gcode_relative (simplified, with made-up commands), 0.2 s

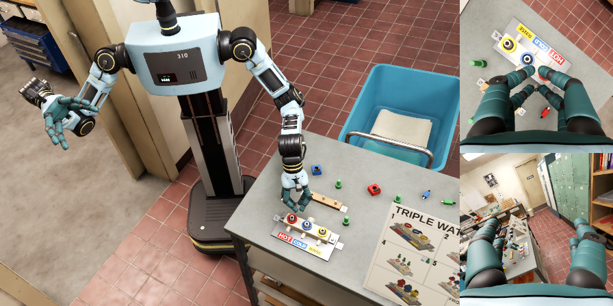R 475 -214 1408, 65 75 -7, 69 -63 -35, 112, tips 19 -66 131, 19 66 131, -19 66 131, -19 -66 131. L 505 379 992, 40 5 -92, 12 -99 -1, 3, tips 19 10 131, 19 -9 131, -19 -11 132, -19 11 132. Base. Camera 1210 337 2080, -65 -13 -75, -3 99 -15

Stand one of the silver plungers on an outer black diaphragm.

T1 G91 G1 X0.0 Y-0.4 Z0.0
T2 G91 G1 X10.8 Y-7.9 Z-7.7 A0.1 B-0.3 C-0.7 S3.4
T2 M100 (ring) 0.0 -1.8 -0.1
